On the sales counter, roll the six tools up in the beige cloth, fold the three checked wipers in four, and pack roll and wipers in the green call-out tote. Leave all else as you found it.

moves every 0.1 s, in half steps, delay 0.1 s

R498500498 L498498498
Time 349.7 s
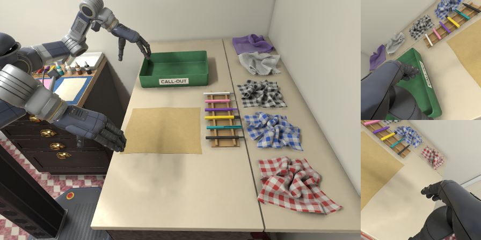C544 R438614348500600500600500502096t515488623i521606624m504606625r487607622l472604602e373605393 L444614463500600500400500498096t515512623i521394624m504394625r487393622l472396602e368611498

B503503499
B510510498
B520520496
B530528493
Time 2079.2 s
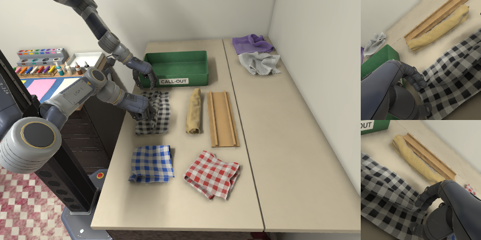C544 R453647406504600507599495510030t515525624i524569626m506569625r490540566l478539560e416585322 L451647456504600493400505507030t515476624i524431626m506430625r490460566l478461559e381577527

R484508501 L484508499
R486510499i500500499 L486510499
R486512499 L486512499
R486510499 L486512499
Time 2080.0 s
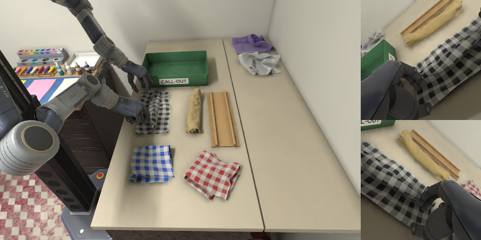C544 R447651407504600507599495510030t515524624i524569625m506569625r490540566l478539560e414587322 L445651456504600493400505508030t515476624i524431626m506430625r490460566l478461559e377578527

hold
L496500498
hold
hold
R496500498 L498500500
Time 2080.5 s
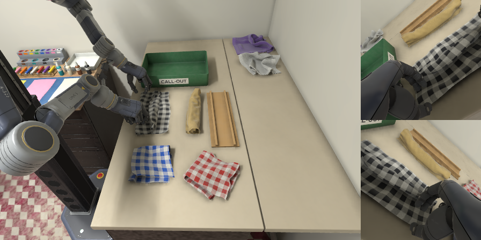C544 R447652407504600507599496510030t515524624i524569625m506569625r490540566l478539560e414587322 L445652456504600493400505508030t515476624i524431626m506430625r490460566l478461559e376579527

R496502498 L498502500
R498506500 L498506500
R498508500 L498506498500500502500
R498506500 L498506498
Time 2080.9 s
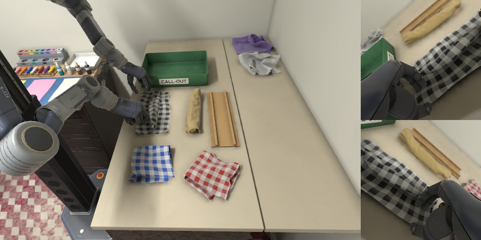C544 R447653407504600507599495511030t515524624i524569625m506569625r490540566l478539560e414588322 L445653456503600493400504508030t515476624i524431626m506430625r490460566l478461559e377579526

R498506500 L498508498
R498508500498500500500 L498508498
R498508498 L498508500
R498508498 L498508500
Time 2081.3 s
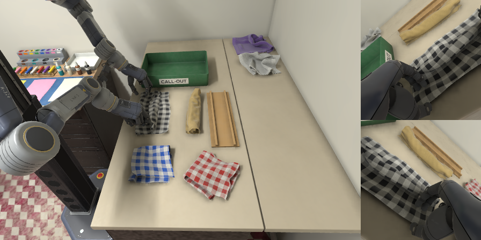C544 R447655407504600506599496511030t515524624i524569625m506569625r490540566l478539560e414588323 L445654456503600493400504508030t515476624i524431626m506430625r490460566l478461559e377580526

R498508498 L498506500
R498506500 L498506500502500500500
R498506500 L498508498
R498506500500500502500 L498506498
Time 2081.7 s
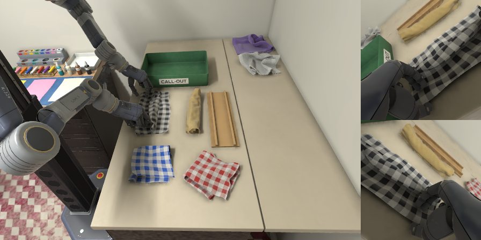C544 R447656407504600506599496511030t515524624i524569625m506569625r490540566l478539560e413589323 L445656456503600494400503508030t515476624i524431626m506430625r490460566l478461559e377580525

R496504498
L498500500
hold
hold
R498500500
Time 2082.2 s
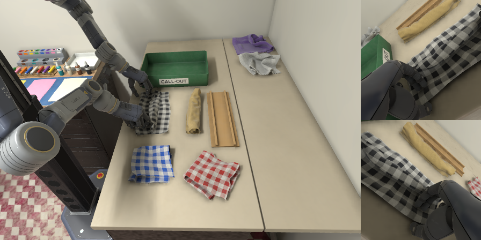C544 R447657407503600506599497511030t515524624i524569625m506569625r490540566l478539560e413589324 L445657456503600494400503508030t515476624i524431626m506430625r490460566l478461559e377581525

R498502500 L498502498
R498504500
R498504500
Rm500500501 L498502500
L498504500
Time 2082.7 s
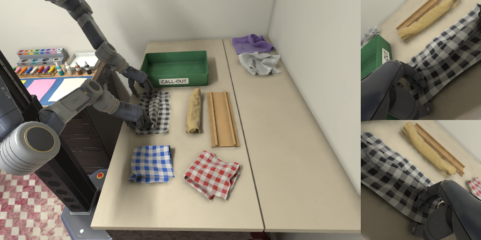C544 R447657407503600506599497511030t515524624i524569625m506569625r490540566l478539560e413589324 L445657456503600494400503508030t515476624i524431626m506430625r490460566l478461559e377581525

hold
R498506500
L498504500
R498504498
hold
Lm500501500
Rt500501500m500501501
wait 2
Rm501502501
Lm500500501
hold
R498504500
Rm500502501 Lt499499500
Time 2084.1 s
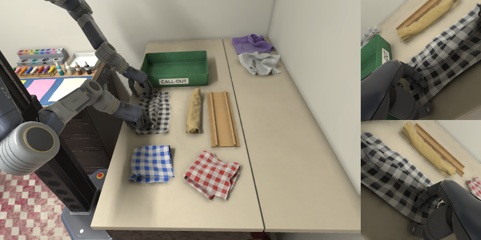C544 R447657407503600506599496511030t515524625i524569625m507569625r490540566l478539560e413589324 L445658456503600494400504508030t515476624i524431626m506431625r490460566l478461559e377581525

L498502500500500502500m500499500
L498504500
hold
Rt500502500m500503501 Lt501500500
Lm500499501
Rm499503501
hold
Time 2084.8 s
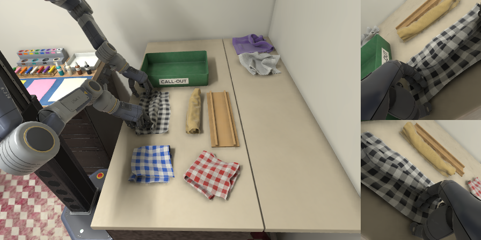C544 R447657407503600506599497511030t515525625i524569625m506569625r490540566l478539560e413589324 L445658456502600494400503508029t515475624i524431626m506431625r490460566l478461559e377581525

Rt500501499
Rt500506499i500496500m500496500 Lt500495500i500506499m500504500
Rt500505500m501495500 Li500506500
Li500506500m500505500
Rt500503500i500496500m500496500 Lt500495500i500504500m500504500
Rt500504500i500496500m500496500 Li500506500m500504501
